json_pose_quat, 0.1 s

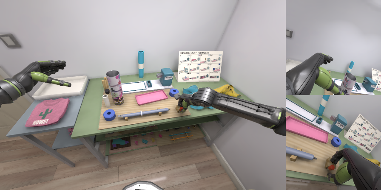R 534 -200 818, 1 5 -100, 100 -2 1, 36, tips 15 21 124, 24 73 125, 6 72 125, -10 40 66, -22 39 60. L 452 346 1083, 62 -67 -42, -78 -51 -35, 96, tips 15 12 123, 21 -106 124, 4 -106 125, -13 -107 122, -28 -104 102. Base. Head 4 42. Camera 104 6 1302, 74 5 -67, 7 -100 0
{"right": {"position": [0.534, -0.200, 0.818], "rotation": [0.015, -0.713, -0.700, -0.022], "gripper": 0.036, "thumb": [0.015, 0.021, 0.124], "index": [0.024, 0.073, 0.125], "middle": [0.006, 0.072, 0.125], "ring": [-0.010, 0.040, 0.066], "little": [-0.022, 0.039, 0.060]}, "left": {"position": [0.452, 0.346, 1.083], "rotation": [0.115, 0.691, -0.480, 0.528], "gripper": 0.096, "thumb": [0.015, 0.012, 0.123], "index": [0.021, -0.106, 0.124], "middle": [0.004, -0.106, 0.125], "ring": [-0.013, -0.107, 0.122], "little": [-0.028, -0.104, 0.102]}, "base": [0.000, 0.000, 0.000], "head": [0.068, 0.738]}

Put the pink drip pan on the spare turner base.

{"right": {"gripper": 0.018, "thumb": [0.015, 0.034, 0.124], "index": [0.024, 0.062, 0.125], "middle": [0.006, 0.061, 0.125]}}
